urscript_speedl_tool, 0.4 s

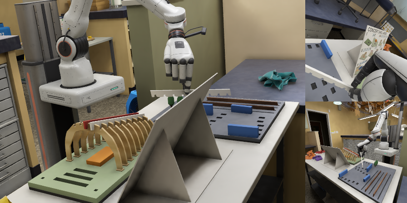R 86 416 1413, -5 100 -6, 4 -6 -100, 0, tips 21 55 176, 23 77 178, 9 64 89, -15 60 80, -31 59 73. Base. Camera 575, -3 31 95, 100 10 0

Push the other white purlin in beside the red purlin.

speedl(in_tool([-0.209, 0.124, -0.021, -0.05, -0.06, -0.61]), a=5)
rq_move(254)
set_thumb([0.000, 0.000, 0.000])
set_index([0.000, 0.000, 0.000])
set_middle([0.000, 0.000, 0.000])
set_ring([0.000, 0.000, 0.000])
set_little([0.000, 0.000, 0.000])
set_base([0.000, 0.000, 0.000])
